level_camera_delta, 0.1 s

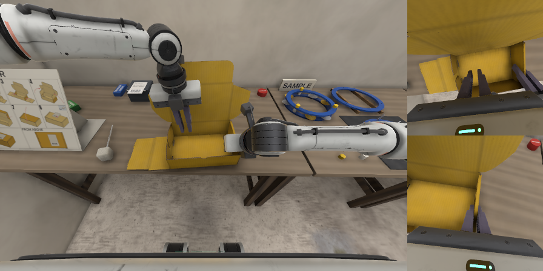R 118 420 319, -4 82 57, 100 0 7, 9. L -62 344 336, 7 99 7, 100 -8 4, 15. Base. Head 0 49. Camera 1241, 0 75 66, 100 0 0

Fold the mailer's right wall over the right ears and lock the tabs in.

R500500500500500500499 L549499507496500493497
